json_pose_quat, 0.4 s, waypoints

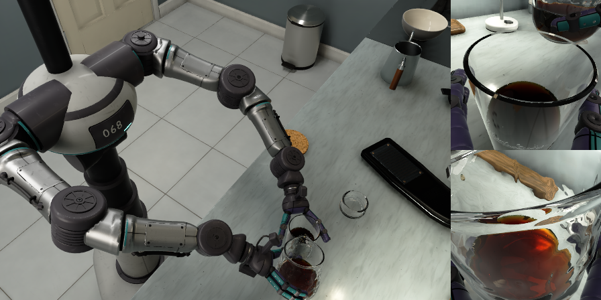R 587 -17 115, 86 35 -37, 47 -82 31, 72, tips 0 -43 96, 8 40 97, -8 41 97. L 551 77 67, 67 -70 -24, -73 -69 0, 83, tips 0 50 96, 8 -49 97, -8 -50 97. Camera 638 -310 776, -38 52 -76, 80 60 1
{"right": {"position": [0.587, -0.017, 0.115], "rotation": [0.011, -0.773, -0.296, -0.561], "gripper": 0.072, "thumb": [0.000, -0.043, 0.096], "index": [0.008, 0.040, 0.097], "middle": [-0.008, 0.041, 0.097]}, "left": {"position": [0.551, 0.077, 0.067], "rotation": [0.243, 0.723, -0.311, 0.566], "gripper": 0.083, "thumb": [0.000, 0.050, 0.096], "index": [0.008, -0.049, 0.097], "middle": [-0.008, -0.050, 0.097]}}

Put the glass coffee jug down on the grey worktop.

{"right": {"position": [0.583, -0.013, 0.145], "rotation": [0.099, -0.789, -0.238, -0.557], "gripper": 0.058, "thumb": [0.000, -0.002, 0.091], "index": [0.008, 0.006, 0.093], "middle": [-0.008, 0.007, 0.093]}, "left": {"position": [0.541, 0.087, 0.076], "rotation": [0.243, 0.723, -0.311, 0.567], "thumb": [0.000, 0.050, 0.097], "middle": [-0.008, -0.049, 0.097]}}
